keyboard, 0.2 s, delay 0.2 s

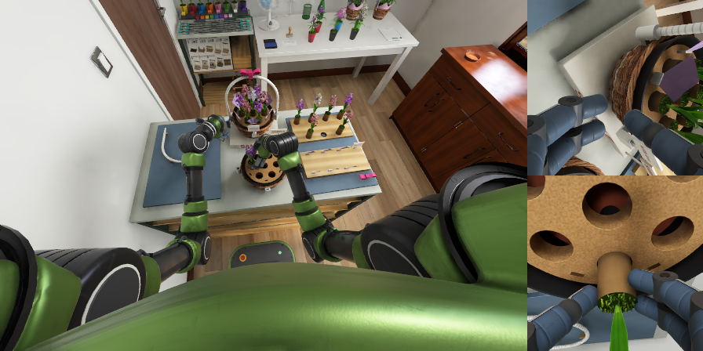R -47 670 406, -47 88 -7, 12 -2 -99, 24, tips 0 -21 145, 12 18 146, -12 22 146. L -163 612 540, 19 79 58, 43 -60 67, 13, tips 0 16 145, 12 -14 146, -12 -15 146. Base. Camera 804, 0 89 45, 100 0 0

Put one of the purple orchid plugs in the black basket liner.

R> d1 f1 x15
